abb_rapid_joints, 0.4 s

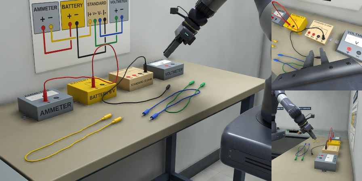R joints 37 58 61 44 59 82, 628 -256 139, 48 38 -79, 63 -78 1, 22. Torso joints 528. Camera -202 862 472, 63 -71 -33, -75 -66 1
MoveAbsJ [36.6,57.6,61.0,44.2,58.8,81.6], vmax, fine, tool0;
g_MoveTo 22.4;
Set_torso [527.5];

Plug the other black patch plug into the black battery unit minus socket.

MoveAbsJ [30.7,60.1,48.5,20.0,72.3,82.4], vmax, fine, tool0;
